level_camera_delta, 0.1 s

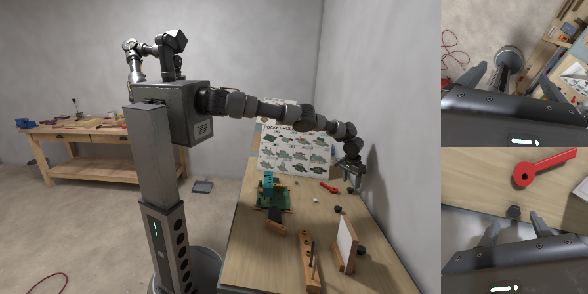R 633 615 959, 14 99 5, -30 0 95, 63. L -285 203 1451, 0 100 0, 100 0 1, 110. Base. Camera 691, -2 37 93, 100 5 0

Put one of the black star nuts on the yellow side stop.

R501503500500500500500 L500500500 B500500500
